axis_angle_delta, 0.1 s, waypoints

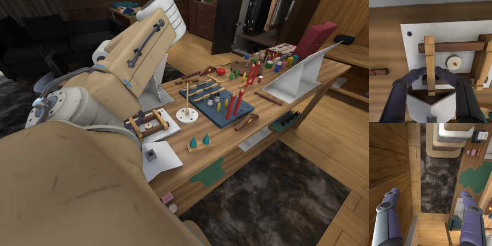R 367 -177 305, 0 0 -100, 0 100 0, 126, tips 0 -74 146, 0 74 147. L 147 572 63, 0 0 -100, 100 -3 0, 11, tips 0 15 144, 0 -13 145. Base. Head 55 45. Camera 73 69 538, 40 58 -71, 82 -57 0

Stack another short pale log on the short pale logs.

right position: 0.0 0.0 0.0; rotation: 0.99 0.10 -0.09 0.1
left position: 0.0 0.0 -1.0; rotation: -0.56 0.24 0.79 0.5; gripper: 0.0; thumb: 0.0 -2.2 -1.1; index: 0.0 3.4 -2.0
base: 0.0 0.0 0.0
head: -0.8 -0.1
